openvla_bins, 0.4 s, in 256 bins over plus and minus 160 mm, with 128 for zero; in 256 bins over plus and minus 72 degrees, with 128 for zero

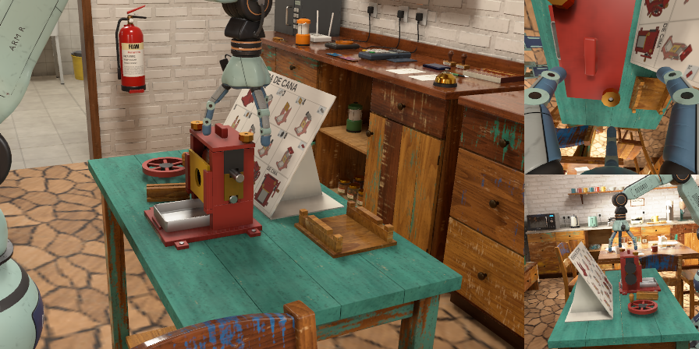R -33 -90 1214, -2 94 34, 100 1 1, 138, tips 0 -77 146, 67 39 146, -67 38 147. Base. Camera 540, 2 -94 -34

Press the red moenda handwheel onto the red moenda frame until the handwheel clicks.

103 88 154 128 132 129 248 128 128 128 128 128 128 128 128 128 128 128 128
